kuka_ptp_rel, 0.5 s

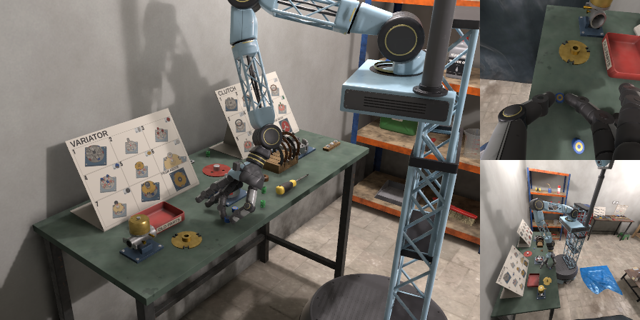R joints -9 72 20 126 -27 -42 49, 459 384 36, 19 64 -74, 97 -25 2, 15, tips 0 -20 176, 30 111 168, 0 18 178, -30 113 166. Torso joints 739. Camera -128 1570 832, 38 -82 -42, -91 -42 0

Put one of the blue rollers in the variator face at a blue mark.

PTP_REL {A1 0.96, A2 -5.86, A3 -9.12, A4 4.39, A5 -16.42, A6 -5.70, A7 -17.67}
GRIP(0.6)
SET_thumb({thumb_x 0.0, thumb_y -1.1, thumb_z 0.7})
SET_index({index_x 0.0, index_y 1.9, index_z -1.3})
SET_middle({middle_x 0.0, middle_y 2.6, middle_z 0.6})
SET_ring({ring_x 0.0, ring_y -1.0, ring_z 0.8})
